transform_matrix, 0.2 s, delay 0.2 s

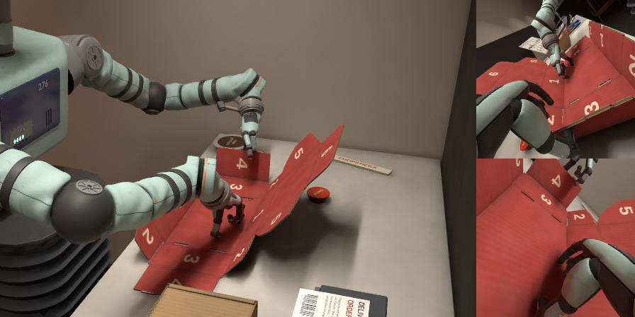R 476 112 806, 1 1 -100, 37 93 1, 38, tips 12 4 95, 13 74 96, 5 37 62. L 454 349 867, 10 -24 -96, -35 90 -26, 32, tips 18 -10 92, 13 -73 95, 5 -36 62. Base. Camera 783 -838 1467, -26 86 -44, 96 29 0
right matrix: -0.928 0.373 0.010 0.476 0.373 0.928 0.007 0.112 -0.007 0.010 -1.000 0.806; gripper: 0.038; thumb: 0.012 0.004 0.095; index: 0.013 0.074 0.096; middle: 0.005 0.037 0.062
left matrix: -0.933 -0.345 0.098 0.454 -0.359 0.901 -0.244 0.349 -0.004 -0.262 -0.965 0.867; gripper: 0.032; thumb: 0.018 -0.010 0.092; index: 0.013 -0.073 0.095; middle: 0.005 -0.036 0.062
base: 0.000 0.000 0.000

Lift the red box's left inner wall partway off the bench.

right matrix: -0.926 0.377 0.010 0.476 0.377 0.926 0.024 0.112 0.000 0.026 -1.000 0.793; gripper: 0.024; thumb: 0.020 0.012 0.097; index: 0.012 0.075 0.096; middle: 0.005 0.036 0.061
left matrix: -0.930 -0.359 0.076 0.456 -0.367 0.909 -0.197 0.331 0.002 -0.211 -0.978 0.871; gripper: 0.031; thumb: 0.018 -0.011 0.094; middle: 0.005 -0.036 0.063
